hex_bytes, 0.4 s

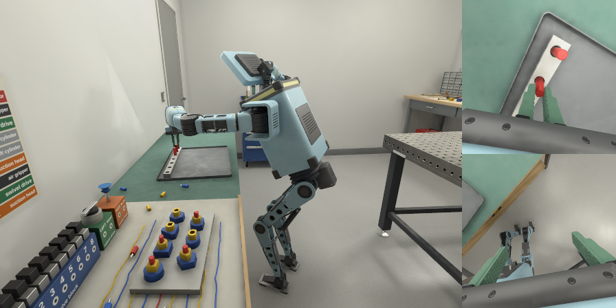R 178 196 1790, 0 100 0, 49 0 87, 110. L -364 452 1511, 0 100 -1, 96 0 29, 14. Base. Camera 528, -1 33 94, 100 4 0

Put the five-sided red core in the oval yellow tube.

8008008008008008000007F27FB713800800800FF0800800800
